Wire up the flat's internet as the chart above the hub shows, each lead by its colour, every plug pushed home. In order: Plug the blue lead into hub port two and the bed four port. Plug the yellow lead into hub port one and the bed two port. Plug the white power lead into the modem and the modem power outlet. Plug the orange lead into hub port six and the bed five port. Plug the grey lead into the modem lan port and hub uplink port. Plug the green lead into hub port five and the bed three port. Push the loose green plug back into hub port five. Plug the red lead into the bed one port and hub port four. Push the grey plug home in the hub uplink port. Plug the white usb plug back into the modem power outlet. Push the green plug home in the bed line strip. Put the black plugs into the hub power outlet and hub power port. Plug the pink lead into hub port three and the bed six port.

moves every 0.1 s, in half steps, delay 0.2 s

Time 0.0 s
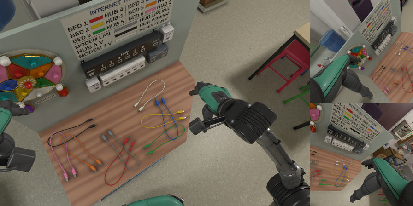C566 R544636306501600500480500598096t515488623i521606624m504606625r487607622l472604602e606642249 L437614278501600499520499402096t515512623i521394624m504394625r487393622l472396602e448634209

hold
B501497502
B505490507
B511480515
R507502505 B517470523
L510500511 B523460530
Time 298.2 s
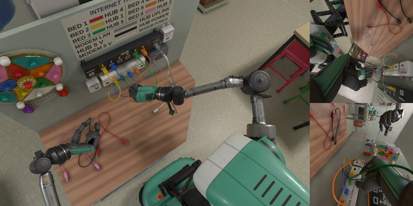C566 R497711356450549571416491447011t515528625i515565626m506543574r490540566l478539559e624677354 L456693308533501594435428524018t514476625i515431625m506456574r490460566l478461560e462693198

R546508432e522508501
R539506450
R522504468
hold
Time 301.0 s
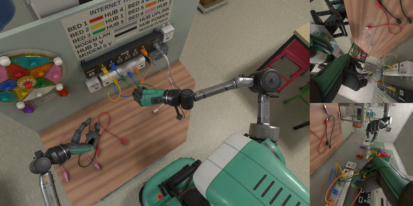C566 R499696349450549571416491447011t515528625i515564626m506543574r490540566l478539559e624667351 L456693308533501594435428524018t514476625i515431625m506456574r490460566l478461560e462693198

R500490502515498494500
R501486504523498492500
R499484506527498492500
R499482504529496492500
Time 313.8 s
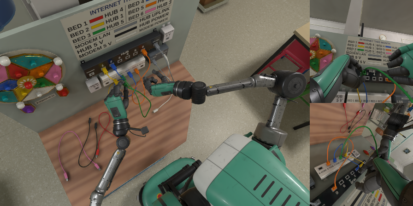C566 R512679359453525585423536447017t515524625i515570626m507543574r490540566l479539560e635652341 L483682347517523596554579472002t514465623i516440624m507455562r489457556l478458551e461716218

R527500502463506508500
R524502500465508507500
R524502498464508505500
R524502498464506505500
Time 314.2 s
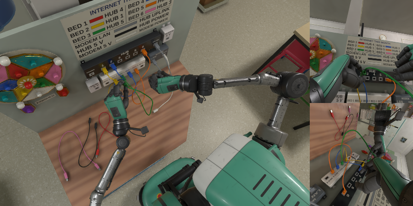C566 R517681360456545578419517444017t515524625i515570626m507543574r490540566l479539560e641657343 L483682347517523596554579472002t514465623i516440624m507455562r489457556l478458551e460716219

R522500497464506505500
R520500497468506505500
R516500496476504504500
R512500496482504503500
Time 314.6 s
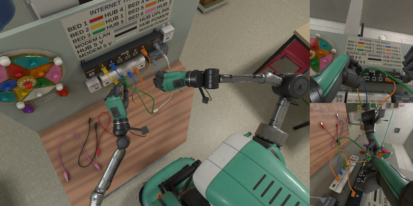C566 R522682359457562566416499446017t515524625i515570626m507543574r490540566l479539560e646661344 L483682347517523596554579472002t514465623i516440624m507455562r489457556l478458551e460716219

R508500499490502501500
Re504498497
hold
R500498498500500500500
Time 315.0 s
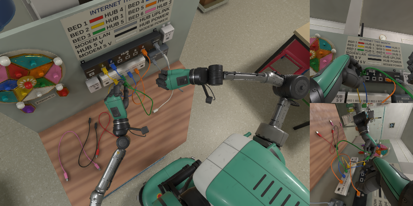C566 R524682358457568560415492448017t515524625i515570626m507543574r490540566l479539560e647662344 L483682347517523596554579472002t514465623i516440624m507455562r489457556l478458551e460716219

hold
hold
hold
R491510493505490507500
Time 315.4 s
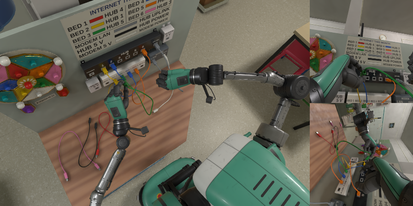C566 R524682358457568560415492448017t515524625i515570626m507543574r490540566l479539560e647662344 L483682347517523596554579472002t514465623i516440624m507455562r489457556l478458551e461716219

R480520487510480515500
R474524486514472526500
R474520488519470534500
R482514491522472541500
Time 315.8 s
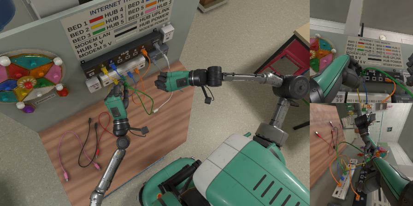C566 R521685356447562559421489440017t515524625i515570626m507543574r490540566l479539560e648666346 L483682347517523596554579472002t514465623i516440624m507455562r489457556l478458551e460716219

R491502497525478545500 L502498502500502502500
R505492509525486547500 L513502506501508508500
R515486518527492544500e529574506 L522506513504514514500e500504502
R524486525526498541500e527596506 L527508518503520520500e504510512
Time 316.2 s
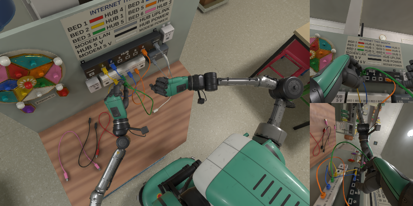C566 R517685355423533555438479425017t515524625i515570626m507543574r490540566l479539560e653677348 L484682347518523596553580471002t514465623i516440624m507455562r489457556l478458551e461716219

R531486534523504535500e526598498 L527506520502524526500e505508518
R538482537523506533500e527586490 L528506522500528528500e503502518
R553480545530510536500e537568478 L530506524499530535500t505474489e498490525
R569482554536512537500e548544469 L532506527498532541500
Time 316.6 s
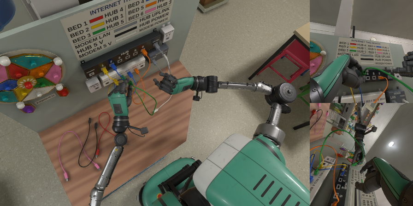C566 R522681360418500557444477420017t515524625i515570626m507543574r490540566l479539560e659696347 L490683351528525593535587466002t514465623i516440624m507455562r489457556l478458551e461717222

R584484560542516534500e555518461 L533504531495530547500
R594488561547518527500e555496459 L531506534493528550500
R604494559549518519500 L527504532489526550500
R608498557550518511500 L523504533487522550500
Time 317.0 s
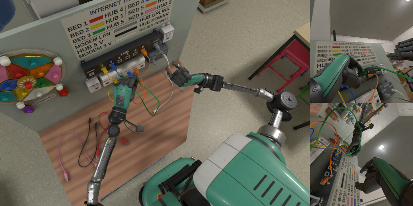C566 R537676371428465560442485420017t515524625i515570626m507543574r490540566l479539560e670700340 L497685357538538584499591459002t514465623i516440624m507455562r489457556l478458551e459709230

R602506549549514503500 L519500534488518552500
R591512541542510494500 L520502535486516553500
R574514531533508489500 L516502536486512553500
R554512524523506489500 L512500537484510553500
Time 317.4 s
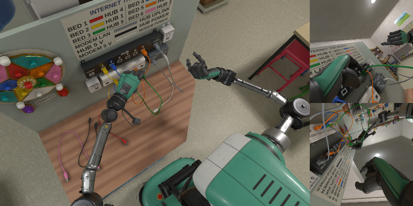C566 R559675382436441549434510426017t515524625i515570626m507543574r490540566l479539560e679696330 L501687364533558574460580455002t514465623i516440624m507455562r489457556l478458551e460693240

R528508514511504492500 L507500535484506555500e530428552
R509502507504502497500 L505500536484502555500e536430551
L503500536484498555500
R500500500 L501500534486494553500
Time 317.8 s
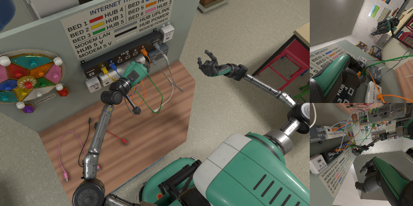C566 R569677385434439543433524430017t515524625i515570626m507543574r490540566l479539560e682694327 L503688371512575565431553451002t515465623i516440624m507455562r489457556l478458551e466678251

L499500533487492548500
L497500531488492542500
L491498532492492529500
L485498533495494519500
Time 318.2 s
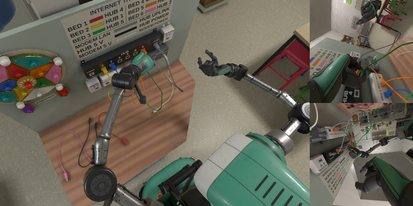C566 R569678386434439543432524430017t515524625i515570626m507543574r490540566l479539560e682694327 L502689378481581556419520444002t515465623i516440624m507455562r489457556l478458551e476665260

L487500522
hold
hold
hold
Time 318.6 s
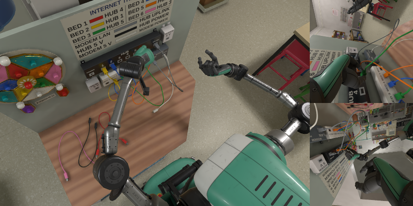C566 R569677386434439543432524430017t515524625i515570626m507543574r490540566l479539560e682694327 L499689384470580552420508441002t515465623i516440624m507455562r489457556l478458551e480664265

hold
hold
hold
hold
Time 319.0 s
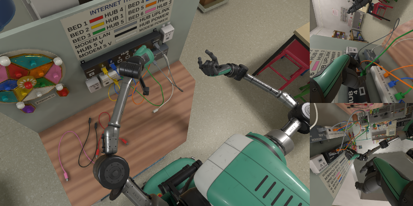C566 R569677386434439543432524430017t515524625i515570626m507543574r490540566l479539560e682694327 L499689384470580552420508441002t515465623i516440624m507455562r489457556l478458551e480664265

L498498502500500502500
L495498507503500504500
L496498511503500506500
L496498511
L496498511
L493498509
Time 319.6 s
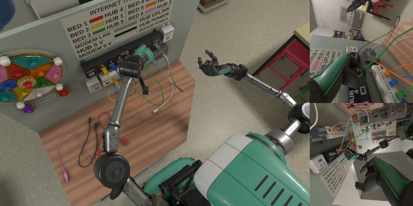C566 R569677385434439543432524430017t515524625i515570626m507543574r490540566l479539560e682694327 L498689385468578553419507441002t515465623i516440624m507455562r489457556l478458551e481664266

L493500509
L493500509
L493500509
hold
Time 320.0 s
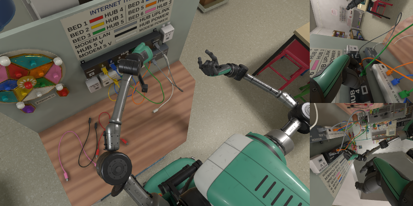C566 R569677385434439543432524430017t515524625i515570626m507543574r490540566l479539560e682694327 L497688387468578553419507441002t515465623i516440624m507455562r489457556l478458551e482665268

hold
hold
hold
L493500505
